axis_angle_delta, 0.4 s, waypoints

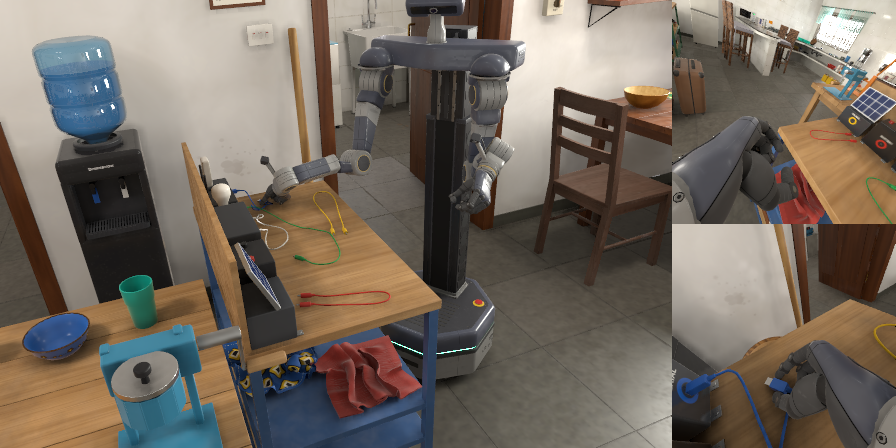R 471 -458 14, 23 -69 -68, -97 -20 -12, 8, tips 13 32 125, 23 64 127, 7 45 63, -10 43 56, -22 42 51. L 450 270 151, 58 -58 -57, -71 -70 0, 12, tips 17 -28 107, 18 -67 107, 6 -43 74, -10 -40 66, -22 -40 59. Base. Camera 1712 815 815, -70 -54 -46, -58 81 -6

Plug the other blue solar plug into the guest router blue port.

right position: -0.3 0.7 -0.2; rotation: -0.33 0.58 0.75 10.5; gripper: 1.6; thumb: 0.1 -0.7 0.0; index: -0.6 0.4 -0.1; middle: -0.1 -0.1 1.0; ring: 0.0 -0.2 0.7; little: 0.1 -0.2 0.6
left position: 0.0 0.0 0.0; gripper: 1.3; thumb: 0.0 0.0 0.0; index: 0.0 0.0 0.0; middle: 0.0 0.0 0.0; little: 0.0 0.0 -0.1
base: 0.0 0.0 0.0
